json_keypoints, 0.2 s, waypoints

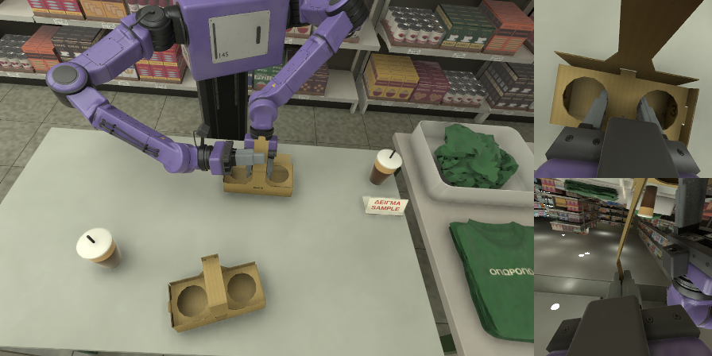R 552 -106 197, 41 90 11, -85 42 -32, 5. L 501 -80 46, 38 -17 -91, -44 -90 -1, 52. Base. Camera 981 -317 767, -51 28 -81, 40 91 7
{"right": {"points": [502.9, -214.2, 183.6, 563.1, -111.0, 201.1, 541.5, -100.2, 193.0]}, "left": {"points": [455.8, -59.9, 155.2, 485.2, -112.6, 45.5, 516.7, -48.3, 46.4]}, "base": [0.0, 0.0, 0.000]}

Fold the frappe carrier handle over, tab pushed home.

{"right": {"points": [485.9, -205.7, 182.3, 540.7, -99.8, 199.4, 524.6, -92.0, 190.6]}, "left": {"points": [457.0, -58.5, 152.1, 488.3, -108.5, 43.1, 515.7, -52.4, 43.1]}}
